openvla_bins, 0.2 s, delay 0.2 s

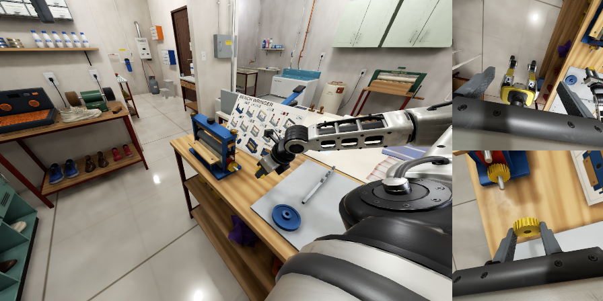R 139 81 568, -23 53 82, 81 -36 47, 40. L -245 -131 130, 0 82 57, 77 -36 53, 110. Base. Head -40 34. Camera 497, 0 -83 -56

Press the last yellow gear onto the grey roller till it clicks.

110 122 136 154 116 139 70 128 128 128 128 128 128 255 128 128 128 128 128
